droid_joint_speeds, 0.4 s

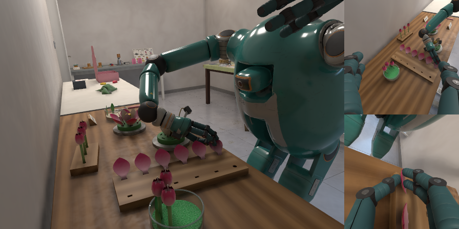R joints 91 43 -90 88 -32 70 111, 319 11 833, -75 49 -45, 4 71 71, 1, tips 0 -9 145, 12 9 147, -12 9 147. L joints 34 69 47 119 -66 93 -106, 392 315 1175, 51 -70 -50, -84 -52 -13, 126, tips 0 75 145, 12 -74 147, -12 -74 147. Torso joints 428. Base. Camera 716 597 1159, -38 -87 -31, -91 42 -6

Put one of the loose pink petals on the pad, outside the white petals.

[0.06, 0.15, 0.04, 0.19, 0.04, -0.06, 0.11, 1.00, 0.000, 0.000, 0.000, 0.000, 0.000, 0.000, 0.000, 0.000, 0.000, 0.00, 0.00, 0.00, 0.00, 0.00, 0.00, 0.00, 0.00, 0.000, 0.000, 0.000, 0.000, 0.000, 0.000, 0.000, 0.000, 0.000, 0.000, 0.000, 0.000, 0.000]
